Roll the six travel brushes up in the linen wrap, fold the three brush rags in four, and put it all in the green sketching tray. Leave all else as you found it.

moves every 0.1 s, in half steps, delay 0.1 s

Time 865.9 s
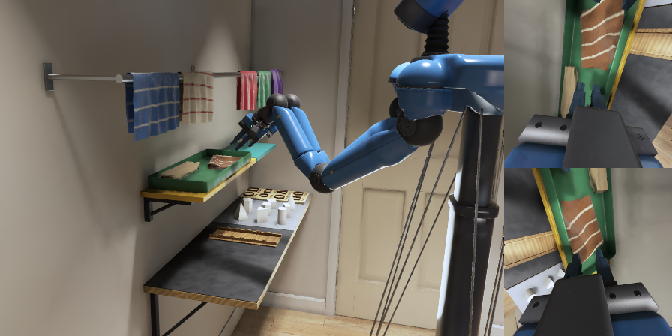C512 R495573692427568506434427517029e578599668 L485571658437570533568571481015e559584594

L500500500
hold
hold
hold
L501498498
L498498499
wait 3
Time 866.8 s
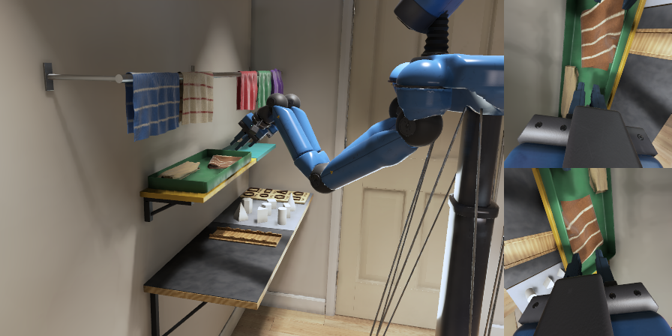C512 R495573692427568506434427517029e578599668 L484571658437570532568571481015e559584594

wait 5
B496500500
B485500500
B470501500
B459501500
B458501500
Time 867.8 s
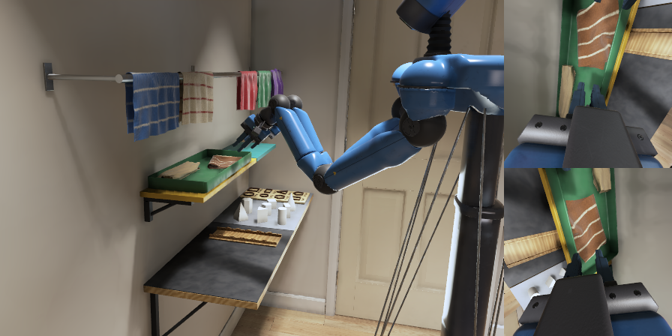C512 R499575691427568506433428518029e584599667 L488573657437571532569570481015e565584592

B467500500
B484500499
hold
hold
hold
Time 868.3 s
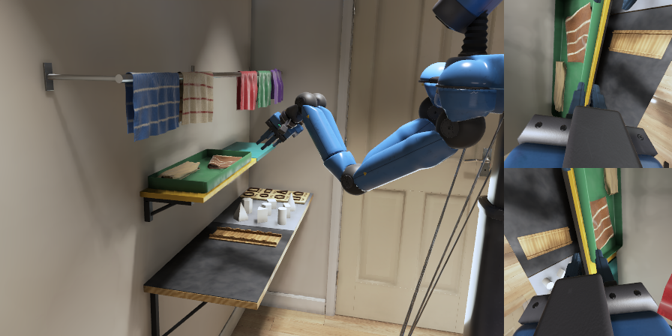C512 R518572686426567506435426517029e598600663 L507570652436569533568571481015e579584589

hold
hold
hold
hold
hold
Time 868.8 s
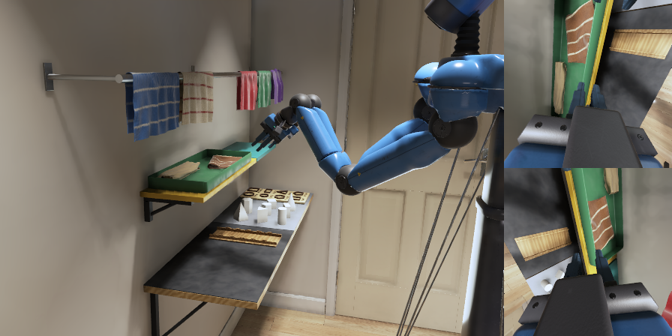C512 R515573687427568506434427517029e597599663 L505571653436570533568571481015e578584589

hold
B500500500
R503492499 L504492499
R507480498e500486500 L507480498e500486500
R505470498e503472499 L504470499e501472498
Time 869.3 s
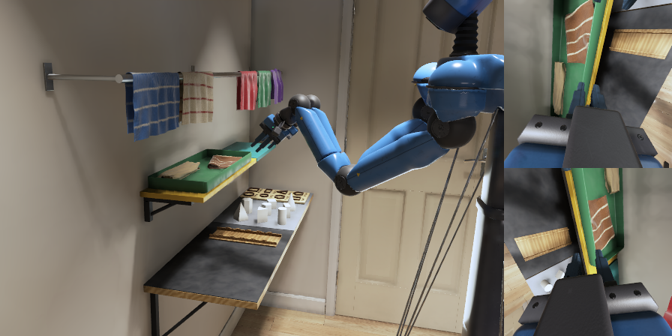C512 R514573687427568506434427518029e597599663 L504571653437570533568570481015e578584589

R500464500e503462499 L500464500e501462498
R498456499e497456501 L498458499e500458500
R498448499e492452504 L498448499e497452503
R500450500e495454502 L501450498e497454503
R502458501e500460500 L503456499e500460500
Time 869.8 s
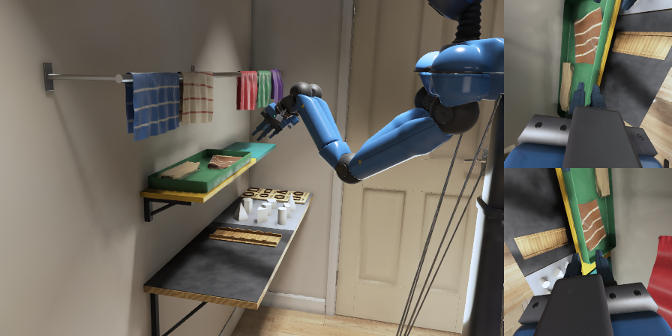C512 R514562687427568506434427518029e597588664 L504560653437570533568570481015e578573589

R503460499e500462500 L502458501e500460500
R503462499e501462498 L500462500e500462500
R500460500e500462500 L500462500e500462500
R500462500e500462500 L500462500e500462500
R500462500e500462500 L500462500e500462500
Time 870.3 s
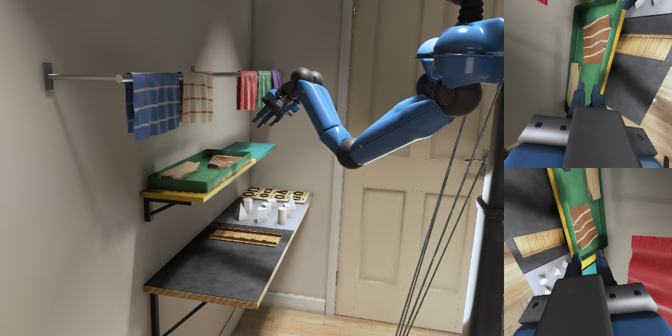C512 R515550687427568506434427518029e597577664 L504548653437570533568570481015e578562589

R500462500e500462500 L500460500e500462500
R500460500e500462500 L501460498e500462500
R500462500e501462498 L501462498e501462498
R501460498e500460500 L500460500e500460500
R503462499e503462499 L502462501e500462500
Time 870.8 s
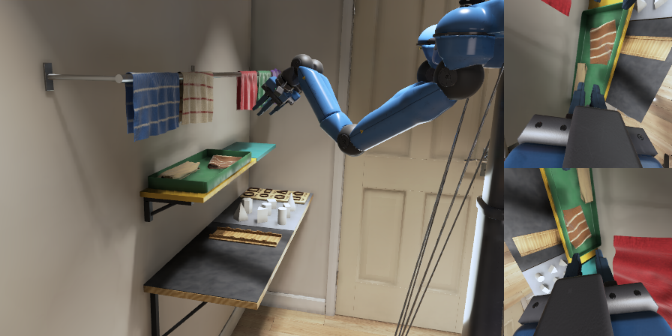C512 R515539687427568506434427518029e597566664 L504537653437570533568571481015e578551589

R502462501e502462501 L502462501e501462498
R500464500e503464499 L500466500e501464498
R500472500e506468496 L500474500e503470497
R500486500e505482498 L501486498e503484497
hold
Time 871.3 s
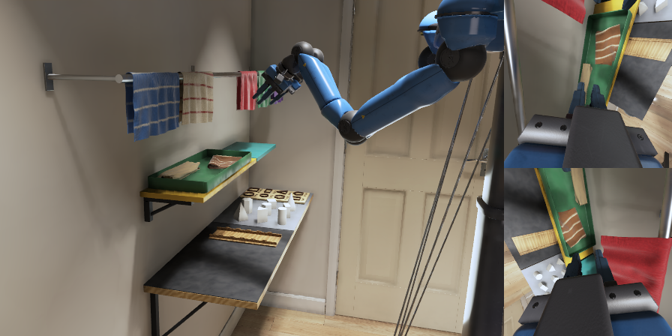C512 R515530687427568506434427518029e597556663 L504528653437570533568571481015e579541589

hold
R500498500
hold
hold
R496492486501500503500 L497492484499500502503
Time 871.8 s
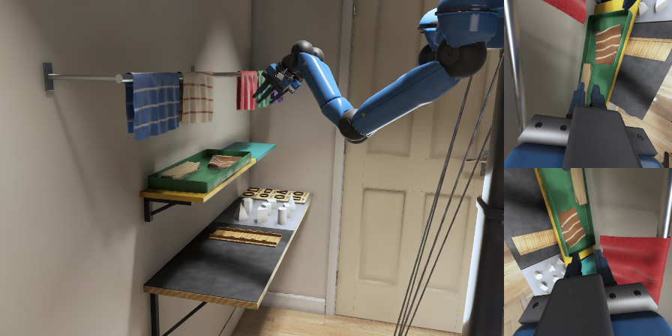C512 R515530687427568506434427518029e598556663 L504528653437570533568570481015e579541589

R491486471502502505500 L491484467501498504506
R486482461504502508500 L485480454500498506500
R482478455504502508500 L481478446499498508500
R481476453504502508500 L478476441501496509500
R481474453505502510503 L479474439501496509505
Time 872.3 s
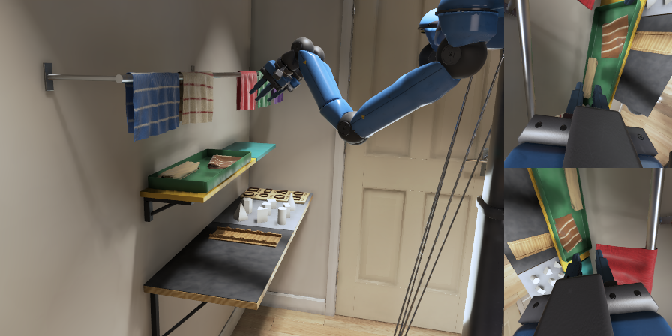C512 R512526679424564508438424517029e596556658 L501524644433567532565574482021e577543585

R481474451505504510500 L479472439499496510500
R480474448505504510500 L478472437499496510503
R478474448504502512500 L478472437499498508500
R478476448504502512500 L477472434500498506503
R478478448505502510500 L478474437500498506500
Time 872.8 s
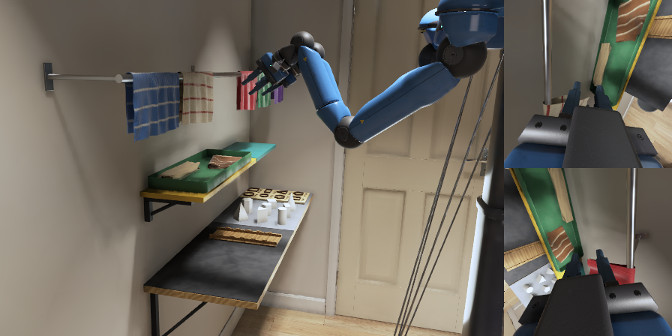C512 R506519666418556513446417515032e593556649 L495516627426561529559579483029e573545579

R480480450505502510500 L477476441
R480484455505504510500 L477476445499498502500
R479486457503504510500 L479476446
R478484456503502510500 L479476446499498502500
R478484456505502510503 L475476444
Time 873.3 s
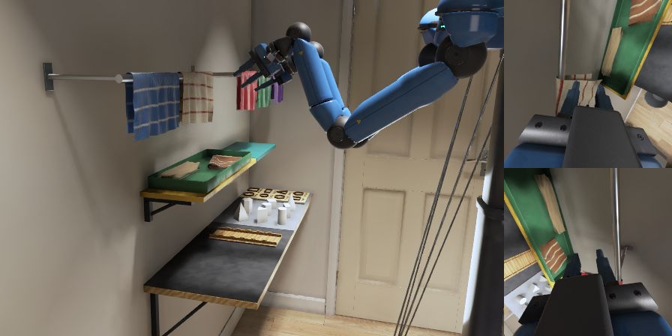C512 R500514652414547518455412513032e591556639 L488510610424559528557581484032e566544571

R476484455505502510500 L475474444498498499500
R474484455505502510500 L473474444498498499503
R475484457505502510500 L473476446498498499500
R475486457502502511500 L473478446498498499500
R475488457502504511500 L472480448498498499500
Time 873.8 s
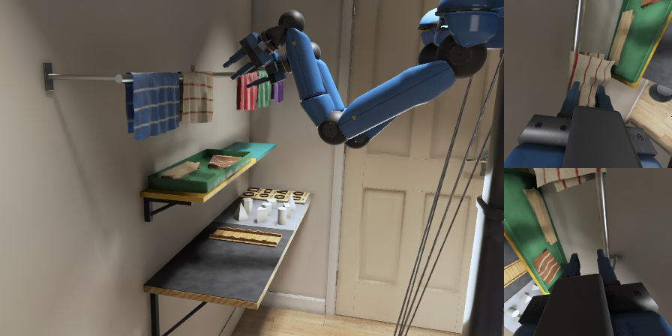C512 R493510640410538522464407509035e590554630 L481503595424559526557581484032e558540564

R476488460505502510500 L473480452498496499500
R476490460505502510500 L473480452498496499500
R477492462503502510500 L474482455496498499500
R479492463503502510500 L473488456497498497500
R480494465503500510500 L474490461497498497503
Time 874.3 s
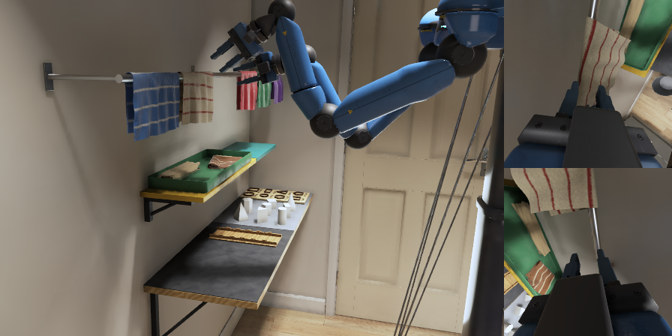C512 R486507628407528525473404507035e589553623 L473498581424560523558580484035e551534556

R482496468501500509500 L473492463496498494500
R482496466502500507500 L472494465495498490500
R482496466504500508500 L469498468495498483500
R482498466503500510500 L469498468494498476500
R483498471501500509500 L468500470492500474500
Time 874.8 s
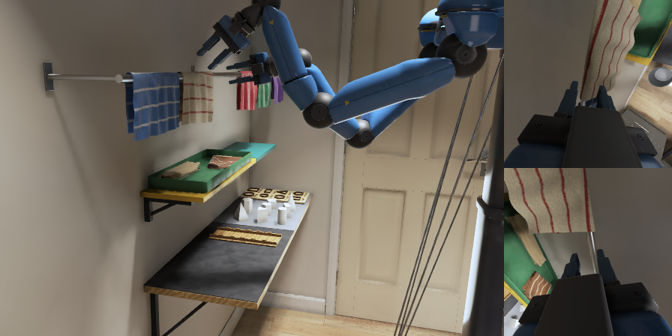C512 R480506619406520526481402505035e589552618 L465496571429568519565573482038e545526550

R485498471502500507500 L470500472493500472503
R486498474502500507500 L473500475493500472500
R487496476502500507500 L476498477492500474500
R490496480502500505500 L483498483495500479500
R493498485501500504500 L488498487496500486500
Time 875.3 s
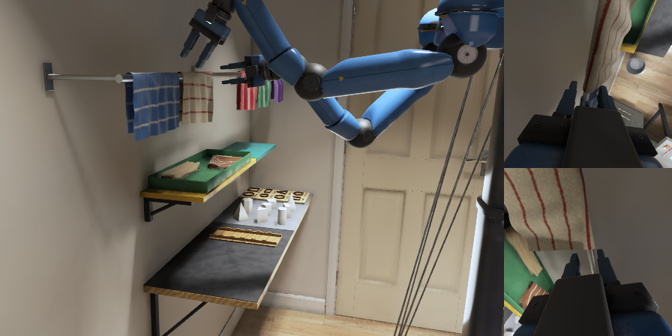C512 R476506611404512527488401503035e589551614 L456497563450586514582552477041e538506546

L494500492498500493500
hold
R502498501
hold
L500498500
hold
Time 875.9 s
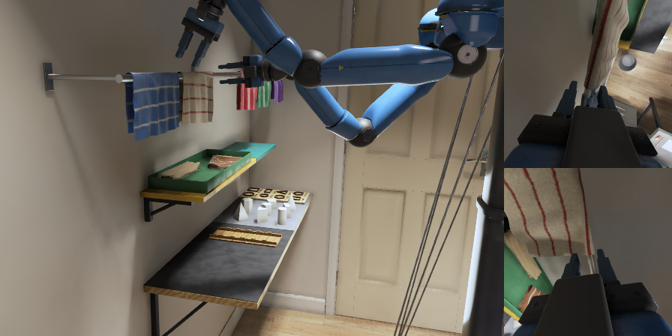C512 R475506609404510527490401503035e589550613 L455497561456589512586546476041e537500545

hold
hold
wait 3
R496498499499500497500 L501504503498500495500
R489498496498500493500 L499508504496500488500
R485498495499498491500 L497510508496500486500
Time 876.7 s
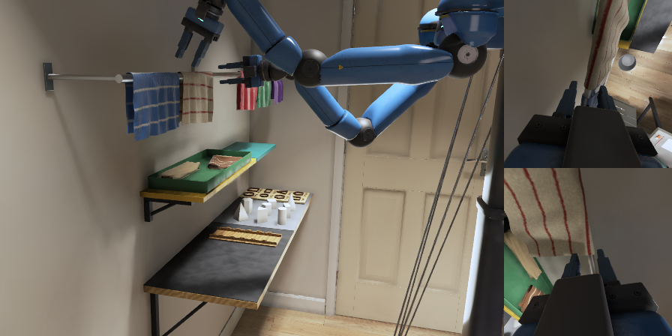C512 R474505609404511527489401503035e589550613 L455497561457590512586544476041e537499545

R485496495497498490500 L497512508497500484497
R484498498497500490500 L496512505496500486500
R483496500499500491500 L497512503495500490500
R485500501498500493500 L499512502498500493500
R486500504 L497512501499500496500
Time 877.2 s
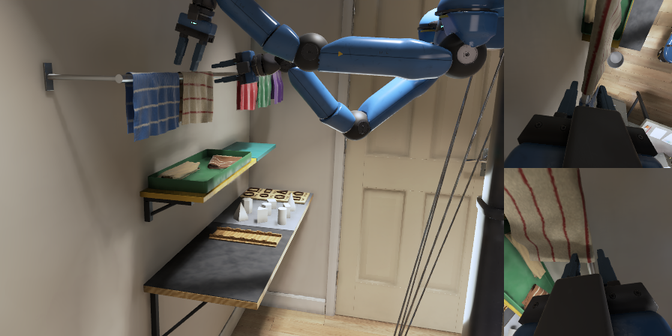C512 R469505608406520526480402505035e584543612 L453501563470595508592531475038e537489546

R486502504499500497500 L496514501
R484502503 L495516502499500497500
R483502505501500498500 L495516502
R485504505 L495514502
R490502503499500497500 L497514501
